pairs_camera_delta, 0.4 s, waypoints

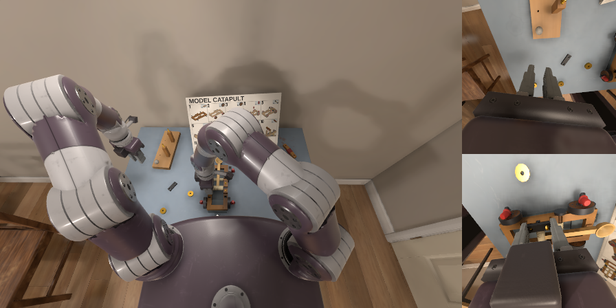R -91 138 795, 1 54 84, 0 -84 54, 45. L -370 17 745, 1 54 84, 94 28 -18, 21. Base. Head 0 57. Camera 808, 0 -54 -84

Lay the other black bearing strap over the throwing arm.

R: position x=+0 y=+1 z=+1 rotation rx=+0.0 ry=+0.1 rz=+0.0 grip=+15 | L: position x=+0 y=+0 z=+0 rotation rx=+0.0 ry=+0.0 rz=+0.0 | base forward=+0 left=+0 turn_left=+0.0
